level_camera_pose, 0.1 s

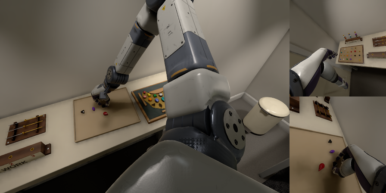R -214 542 470, 0 100 0, -96 0 29, 14, tips 15 26 124, 15 67 125, 7 43 74, -10 40 65, -22 39 59. L -579 190 -38, 0 100 0, 86 0 -51, 96, tips 15 12 123, 21 -106 124, 4 -106 125, -13 -107 122, -28 -104 102. Head -59 46. Camera 567, 0 72 70, 100 0 0
R447635367500600500404500529014t500500500i500500500m500500500r500500500l500500500 L355547240500600500586500449096t500500500i500500500m500500500r500500500l500500500 E500500

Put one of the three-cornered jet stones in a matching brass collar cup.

R447637367500600500404500529007t500504500i500496500m500500501r500500501 E501500
